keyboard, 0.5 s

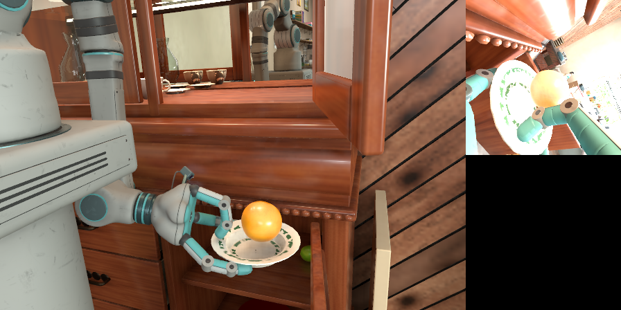R 10 302 583, 98 20 -7, 3 -48 -87, 110, tips 0 -84 178, -23 -13 121, -73 40 179. Camera 603, -2 27 96, 100 6 0

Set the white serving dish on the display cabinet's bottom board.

> d5 r118 s4 e3 x15
